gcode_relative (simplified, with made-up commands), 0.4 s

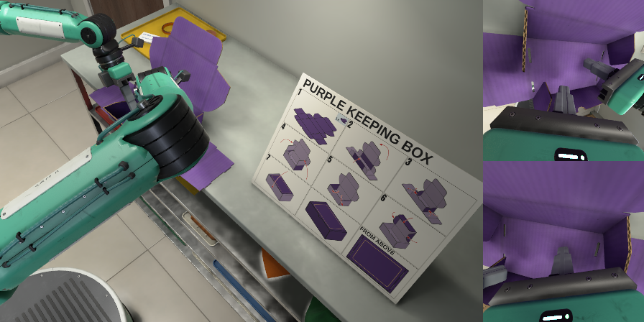R 639 6 17, 17 21 -96, 37 -92 -13, 0. L 595 100 64, -2 -44 -90, -8 -90 44, 0. Base. Camera 267 -668 802, 43 45 -78, 72 -69 0

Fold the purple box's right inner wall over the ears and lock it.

T1 G91 G1 X0.0 Y-0.3 Z0.0
T2 G91 G1 X6.6 Y12.9 Z36.4 A10.4 B-1.7 C-33.0 S0.0
